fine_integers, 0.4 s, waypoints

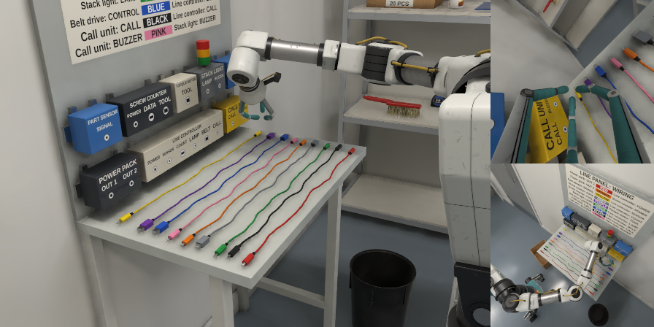R 779 -473 86, 26 -67 -69, -26 64 -72, 17, tips 0 -15 200, 13 7 200, -13 7 200. Base. Camera -56 759 584, 54 -73 -41, -81 -58 -4
77927,-47315,8564,-5196,27180,-11559,1722,0,-1526,19969,1293,735,19950,-1297,733,19950,0,0,0

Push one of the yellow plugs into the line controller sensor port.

80286,-46645,3571,-4171,26999,-12640,1769,0,-1498,19966,1317,757,19960,-1321,756,19960,5,11,-2
